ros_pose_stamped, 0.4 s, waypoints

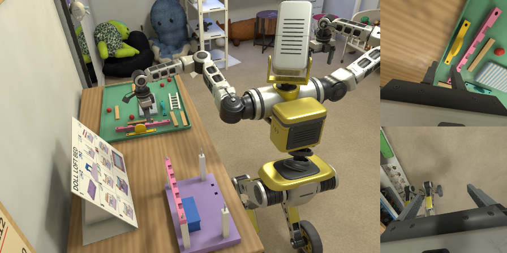R 320 -338 220, 0 0 -100, 0 -100 0, 110. L 318 544 112, -1 0 -100, 99 12 -1, 32. Base. Camera -880 575 913, 79 -15 -60, -25 -97 -8
right_pose: {position: {x: 0.3202, y: -0.3383, z: 0.2205}, orientation: {x: 1.000, y: -0.001, z: 0.000, w: 0.000}}
right_gripper: {position: 0.1100}
left_pose: {position: {x: 0.3177, y: 0.5443, z: 0.1118}, orientation: {x: -0.664, y: -0.748, z: 0.004, w: 0.003}}
left_gripper: {position: 0.0322}
base: {forward: 0.0000, left: 0.0000, turn_left: 0.000}

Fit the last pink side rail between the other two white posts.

right_pose: {position: {x: 0.3203, y: -0.3383, z: 0.2205}, orientation: {x: 1.000, y: -0.001, z: 0.000, w: 0.000}}
left_pose: {position: {x: 0.3868, y: 0.5488, z: 0.0711}, orientation: {x: -0.737, y: -0.676, z: -0.001, w: 0.003}}
base: {forward: 0.0001, left: 0.0000, turn_left: 0.000}
